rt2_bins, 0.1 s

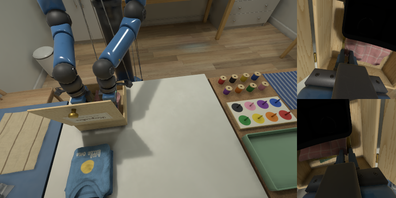R 508 -114 47, 14 6 -99, 99 0 14, 16. L 508 0 47, 14 -6 -99, -99 0 -14, 16. Base. Camera 881 145 609, -58 4 -81, 12 99 -4

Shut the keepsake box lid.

0 131 128 130 128 128 128 211 130 129 130 128 128 128 212 128 128 128
